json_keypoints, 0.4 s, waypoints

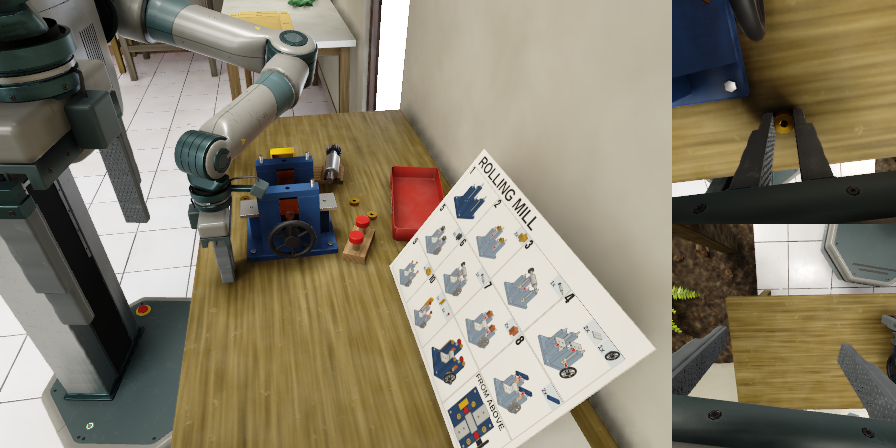R 368 -477 1139, 0 0 -100, 0 100 0, 128. L 369 -166 814, 0 0 -100, 17 -99 0, 21. Base. Camera 593 -789 1424, -1 79 -62, 100 2 0
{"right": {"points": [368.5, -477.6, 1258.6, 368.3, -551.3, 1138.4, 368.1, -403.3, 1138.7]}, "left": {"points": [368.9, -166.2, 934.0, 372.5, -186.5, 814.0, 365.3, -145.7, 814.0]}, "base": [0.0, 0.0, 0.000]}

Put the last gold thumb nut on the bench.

{"right": {"points": [368.6, -478.0, 1258.3, 368.5, -551.8, 1138.2, 368.3, -403.8, 1138.5]}, "left": {"points": [368.7, -165.8, 934.0, 373.5, -191.9, 814.0, 364.3, -140.3, 813.9]}, "base": [-0.4, 0.7, 0.000]}
